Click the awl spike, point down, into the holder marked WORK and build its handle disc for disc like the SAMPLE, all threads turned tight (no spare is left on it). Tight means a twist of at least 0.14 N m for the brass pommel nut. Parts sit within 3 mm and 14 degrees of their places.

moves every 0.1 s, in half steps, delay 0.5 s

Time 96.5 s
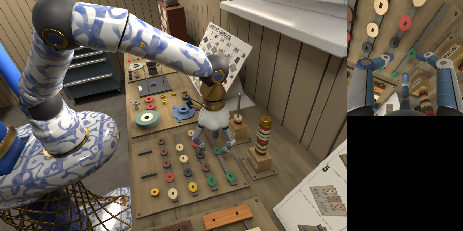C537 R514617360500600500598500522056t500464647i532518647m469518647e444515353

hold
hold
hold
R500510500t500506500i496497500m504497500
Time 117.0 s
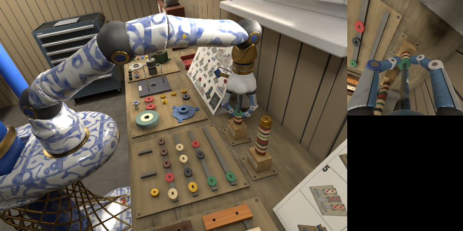C537 R541606386498600499598502518025t500480646i518510646m481510646e462533371

R441488488t500497500i501500500m499500500
R417502485t500493500i504502500m496501500
R402516481t500488500i509505500m491505500
R396528478t500488500i510506500m491506500e434438468
R396534478502500500500i508505500e437448473
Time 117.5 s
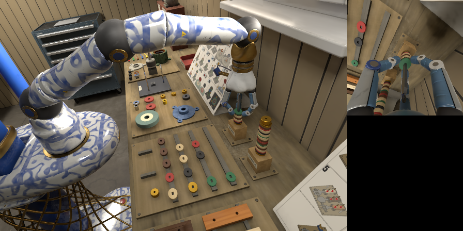C537 R540604385498600499598502518029t500479647i520511647m479512646e461531371

R400536478e443454482
R398536478e445460489
R398536478500500500500e448464492
R402536479
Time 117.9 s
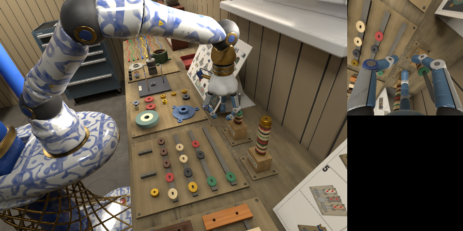C537 R523604382499600499598501518039t500473647i523513646m475513647e449516365

R406534480
R414530482
R433524486502502500500
R457516490
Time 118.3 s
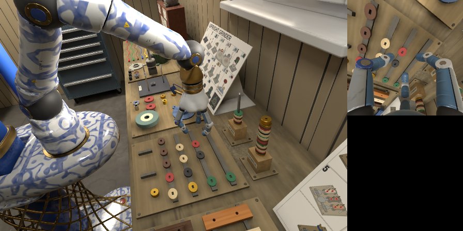C537 R501613377500600500598500518055t500464647i531518647m469518646e436505361

R479506495
R494502499
hold
hold
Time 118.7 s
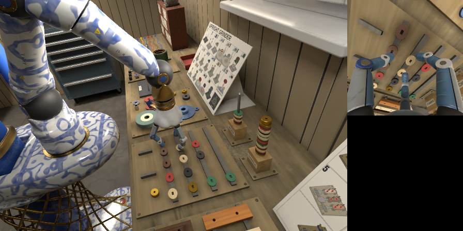C537 R480620373500600499598500518056t500464647i531518647m469518646e426498361

R500498500
hold
hold
hold
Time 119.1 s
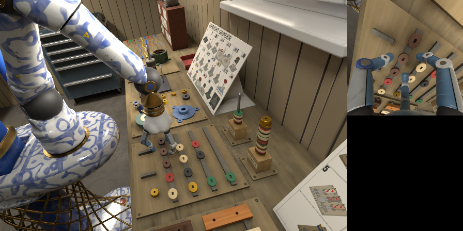C537 R474622372501600500598499517056t500464647i531518647m469518646e423497361

R500510500t500505500i496498500m504498500
R500520500
R500522498500498500500t500505500i496497500m504498500
R500520500t500505500i496497500m504498500
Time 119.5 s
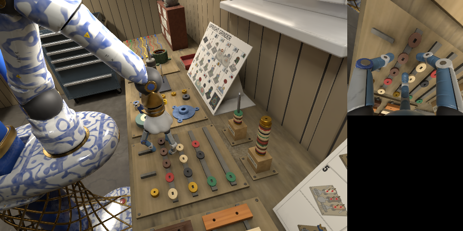C537 R474622372500600500598500517056t500464647i531518647m469518646e423497361

R500514500t500505500i496497500m504498500
R500508500t500505500i496498500m504497500
Rt500505500i496498500m504497500
Rt500505500i496498500m504497500
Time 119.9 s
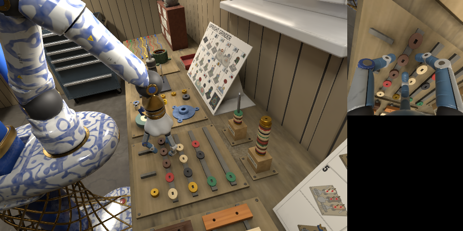C537 R475625372500600500598500518049t500468647i528516646m472517646e425498360

Rt500505500i496498500m504498500
Rt500505500i496498500m504498500
Rt500505500i496498500m504498500
R500496500t500503500i496498500m502499500
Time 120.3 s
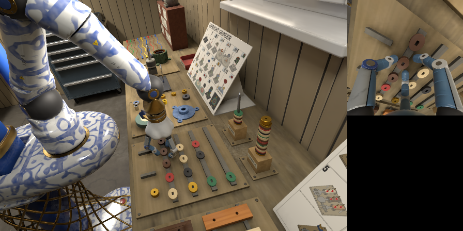C537 R474628372500600500598500518038t500474647i524514646m476514646e428500360

R502482500t500502499i498499499m502498499
R506464501t500505498i494496497m507496497
R524444504t500508496i490494495m511493495
R543432508t500509496i489493495m512493495
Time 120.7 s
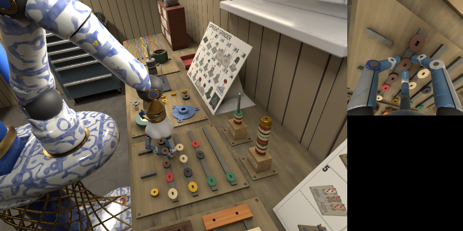C537 R474628372500600500598500518029t500480647i520511647m480512647e428500360

R565434513i490494495
R578438516e521512497
R586442520m510493495e532518495
R586442518e537522499
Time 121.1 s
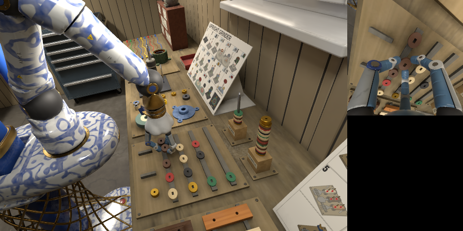C537 R476622372500600500598500518027t500480647i518511646m480512647e425498361

R586442520e541524501
R586442520
R586442518
R586442518
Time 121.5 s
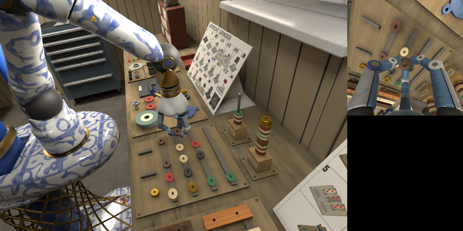C537 R490608375500600500598500518025t500481647i518510646m481511646e424497362

R588446519
R590454519
R590472517
R587490516
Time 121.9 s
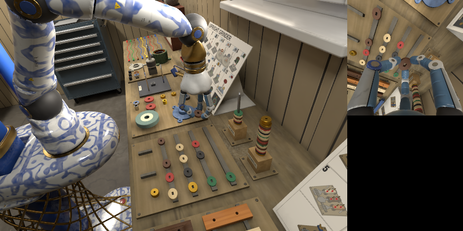C537 R509595379500600500598500518025t500481647i518510646m481511646e433503362

R567502514
R545506511
R522504503
R508502500
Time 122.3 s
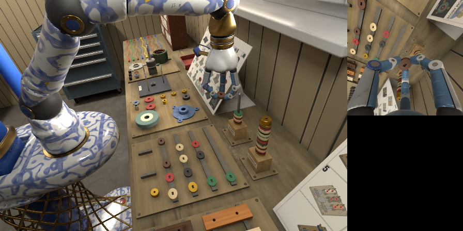C537 R528583383500600501598500518025t500481647i518510646m481511646e446512366

hold
hold
R498504501498500501500
R498506501496498501500
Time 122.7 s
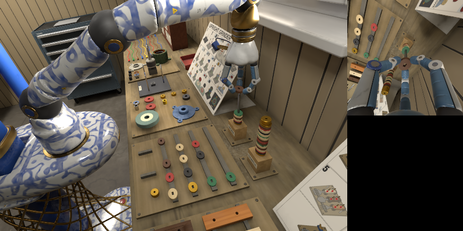C537 R540583386500600501598500518025t500481647i518510646m481511646e460527373

R498508500498498501500
R498508500
R500508500i491494496m510492495
R500506500
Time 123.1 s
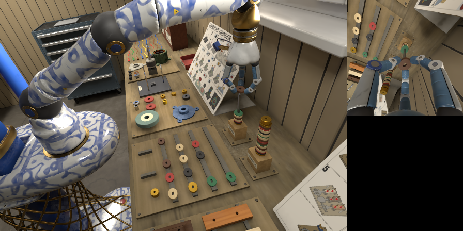C537 R540583385500600500598500518025t500481647i518510646m481511646e460528374

hold
hold
hold
R500510500
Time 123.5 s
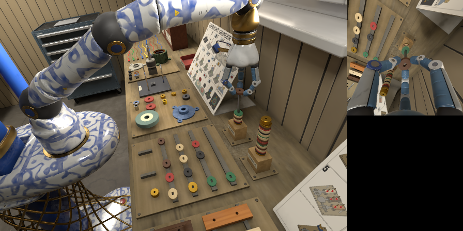C537 R540585386499600499598501519025t500481647i518510646m481511646e460528374

R500522500
R500534500
R500544500
R500556500
R500562500e506514485
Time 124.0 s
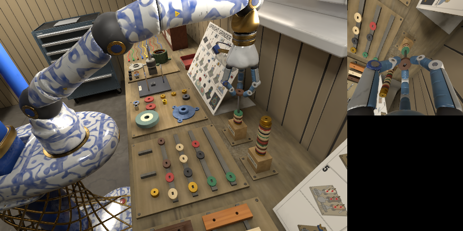C537 R540586386499600499598501519025t500481647i518510646m481511646e460528374

R500550500
R498534500
R500516500
R500504500
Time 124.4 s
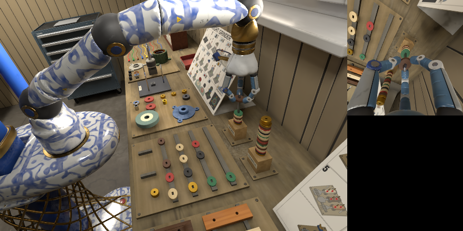C537 R540593386499600499598501519025t500481647i518510646m481511646e461529373

hold
hold
R500500500t500505498i496497498m505496498
Rt500501500i499500500m501500500
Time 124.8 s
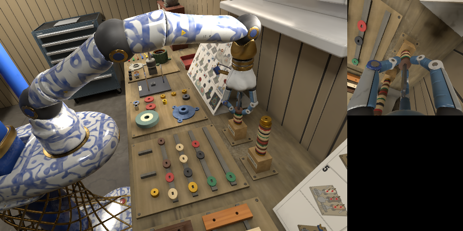C537 R540604386499600499598501519025t500481647i518510646m481511646e462532371

R496488499t500499500i501500500m499500500
R490476498t500498500i501501500m499501500
R468478495t500497500i502501500m498500500
R443492489t500497500i502501499m498500499
R420514483t500491500i506503499m495501499
R412536481t500487500i511506500m490505499
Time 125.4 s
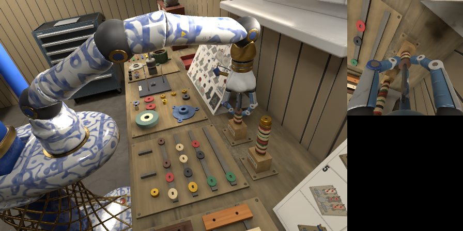C537 R540604386499600499598501519026t500480647i518511646m480511647e462532371

R412554479502502500500i509505501m492505500
R419562479e462470470
R423564480i502501500m499501500e472480473
R430558481502500500500e478486480
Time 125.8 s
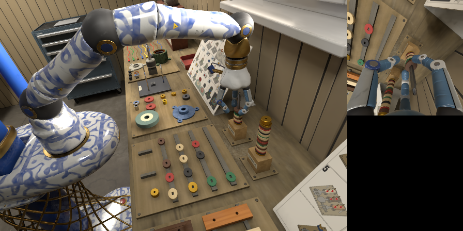C537 R534601384499600498598501519034t500477647i521513647m476513647e456524368

R447542488
R467528492
R485514494
hold
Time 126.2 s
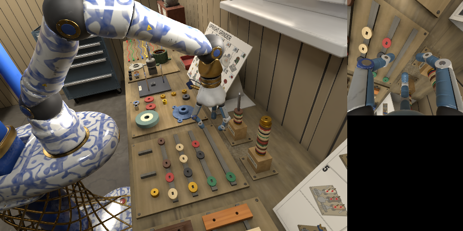C537 R515612380500600499598500518055t500465647i530518647m469518647e445513361

hold
hold
hold
R500510500t500506500i496497500m505498500
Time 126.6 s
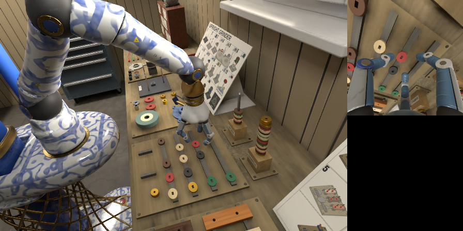C537 R503622377500600500598500518056t500465647i531518647m469518647e442510359

R498520500
R498522500500498500500t500506500i496497500m505498500
R500520500t500506500i496497500m504497500
R500514500t500506500i496498500m504497500
R500508500t500506500i495498500m504497500
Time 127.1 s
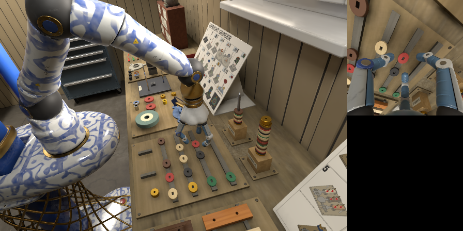C537 R503623377500600500598500518056t500465647i531518647m469518647e442510358

Rt500506500i495498500m504497500
Rt500506500i496497500m505498500
Rt500506500i496497500m505498500
Rt500506500i496497500m505498500
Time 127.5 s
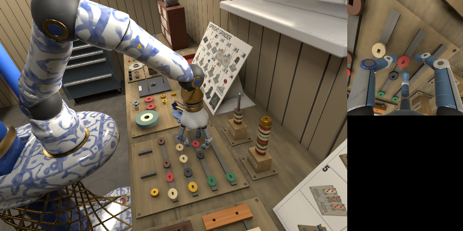C537 R503627377500600500598500519044t500471647i527515647m474516647e444512358

Rt500501500i499500500m501499500
R500498500t500504498i495497498m505497498
R502482500t500507496i491495495m509494495
R504460501t500510495i488493494m512493494
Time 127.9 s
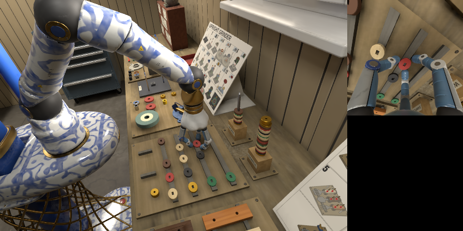C537 R503628377500600500598500519031t500479647i522513647m478512647e444513358

R516436504
R529418507i490494495m510494495
R543412510
R554410513e506502508
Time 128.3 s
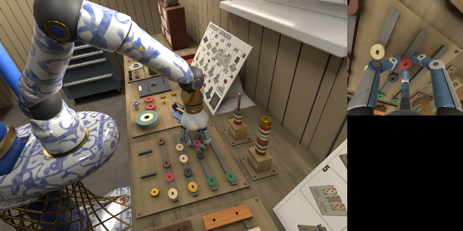C537 R503628377500600500598500519028t500481648i520512647m480512647e444513358

R560412516e514510510
R560412516500502500500e521514515
R562414517
R568424516
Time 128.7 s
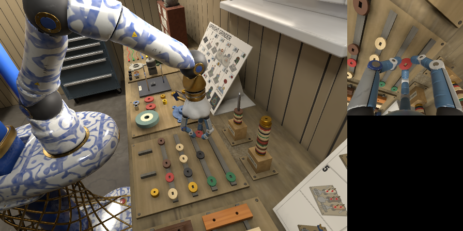C537 R506615378500600500598500519025t500482646i519511646m481511646e440509360

R578448516
R582476517
R569494514
R545504509
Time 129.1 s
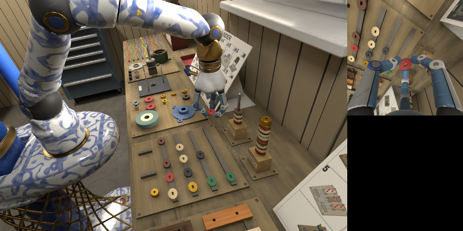C537 R518595381500600500598500518025t500482646i519511646m481511646e443510362

R522504503
R508502502
hold
R500500500
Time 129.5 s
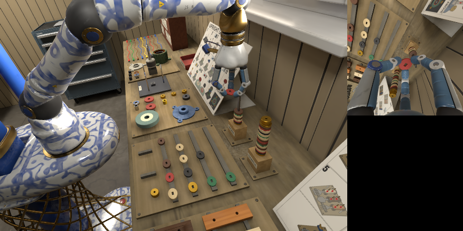C537 R534583384500600500598500518025t500482646i519511646m481511646e455521369

hold
R498504500498490501500i491493496
R496508499497484503500
R496510499500488502500
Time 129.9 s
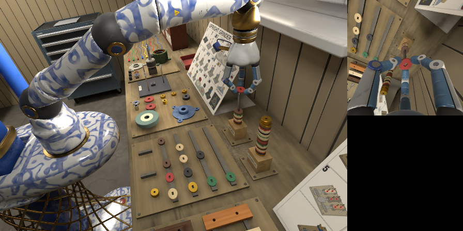C537 R540583385500600500598500518025t500482646i519511646m481511646e460529374

R498508500
R498506500
R500506500
hold
